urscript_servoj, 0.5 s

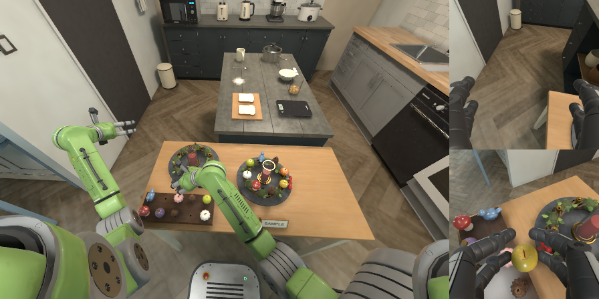R joints -41 -17 56 72 41 -82 90, 445 215 972, 30 64 -71, 91 -42 0, 16, tips 18 -18 144, 18 14 144, -18 25 146, -18 -25 146. L joints 39 14 28 84 51 -91 94, 631 520 1089, 80 15 -58, 18 -98 0, 126, tips 18 74 147, 18 -74 147, -18 -74 147, -18 74 147. Torso joints 759. Base. Head 3 50. Camera 110 6 1600, 63 3 -77, 5 -100 0
servoj([-0.7157, -0.2974, 0.9763, 1.2579, 0.7236, -1.4398, 1.5696]) # right
rq_move(223) # right
set_thumb([0.018, -0.018, 0.144]) # right
set_index([0.018, 0.014, 0.144]) # right
set_middle([-0.018, 0.025, 0.146]) # right
set_ring([-0.018, -0.025, 0.146]) # right
servoj([0.6851, 0.2507, 0.4894, 1.4720, 0.8890, -1.5951, 1.6381]) # left
rq_move(0) # left
set_thumb([0.018, 0.074, 0.147]) # left
set_index([0.018, -0.074, 0.147]) # left
set_middle([-0.018, -0.074, 0.147]) # left
set_ring([-0.018, 0.074, 0.147]) # left
set_torso([0.759])
set_base([0.000, 0.000, 0.0000])
set_head([0.0498, 0.8813])

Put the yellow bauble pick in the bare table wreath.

servoj([-0.7183, 0.0434, 0.8186, 0.9602, 0.4859, -1.2319, 1.7014]) # right
rq_move(224) # right
set_index([0.018, 0.014, 0.143]) # right
set_middle([-0.018, 0.014, 0.143]) # right
set_ring([-0.018, -0.014, 0.143]) # right
servoj([0.6857, 0.2482, 0.4911, 1.4749, 0.8910, -1.5975, 1.6392]) # left
set_base([0.000, 0.000, -0.0001])
